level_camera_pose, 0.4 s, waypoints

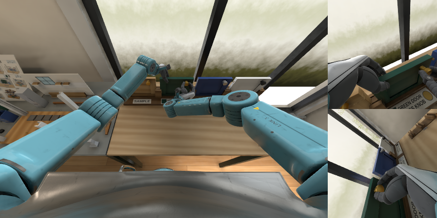R 139 469 497, -1 0 100, 94 34 1, 19, tips 15 29 124, 23 63 125, 6 64 124. L 20 460 534, 43 90 0, 0 0 -100, 13, tips 14 -33 125, 22 -61 125, 5 -61 125. Base. Head 0 56. Camera 632, 0 83 56, 100 0 0
R535617374499500600594534501019t500500500i500500500m500500500 L505615383543590500500500400013t500500500i500500500m500500500 B500500500 E500500

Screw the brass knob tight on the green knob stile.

R535617374499500600544590500004t501515496i499494498m500495499 L505616384542591500500499400000t502471489i498517493m500512494
